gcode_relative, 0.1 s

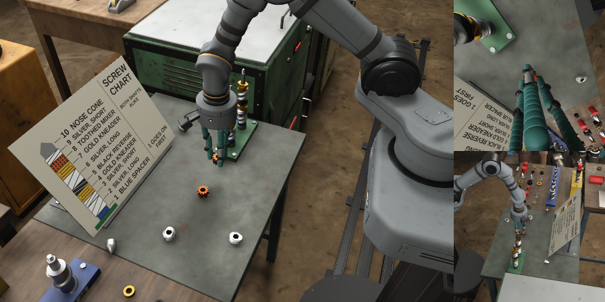R 524 -78 95, 0 0 -100, -100 -3 0, 31. Base. Camera 265 612 841, 23 -67 -70, -95 -32 -1

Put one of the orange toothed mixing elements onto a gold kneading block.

G91 G1 X-0.6 Y-6.8 Z21.5 A0.2 B-0.1 C0.1 S25.9
